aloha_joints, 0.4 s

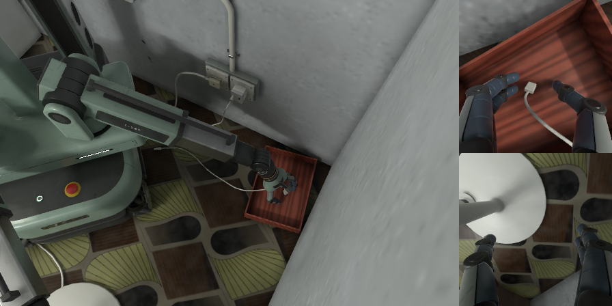R joints -19 83 196 0 -83 -71, 627 32 193, 0 0 -100, 0 100 0, 126, tips 0 -75 146, 12 74 147, -12 74 147. L joints 63 62 146 8 -37 48, 342 703 33, 27 35 -90, 47 -86 -20, 54, tips 0 36 145, 12 -33 146, -12 -37 147. Torso joints 5. Camera 679 419 1277, -40 10 -91, 29 96 -2
[1.102, 1.090, 0.146, 0.133, -0.644, 0.835, 0.43, 0.000, 0.036, 0.145, 0.012, -0.033, 0.146, -0.012, -0.037, 0.147, -0.336, 1.445, 0.196, -0.001, -1.445, -1.234, 1.00, 0.000, -0.075, 0.146, 0.012, 0.074, 0.147, -0.012, 0.074, 0.147, 0.005]

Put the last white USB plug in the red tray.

[1.095, 1.134, 0.129, 0.121, -0.687, 0.854, 0.44, 0.000, 0.037, 0.145, 0.012, -0.035, 0.147, -0.012, -0.037, 0.146, -0.336, 1.445, 0.196, -0.001, -1.445, -1.234, 1.00, 0.000, -0.075, 0.146, 0.012, 0.074, 0.147, -0.012, 0.074, 0.147, 0.005]
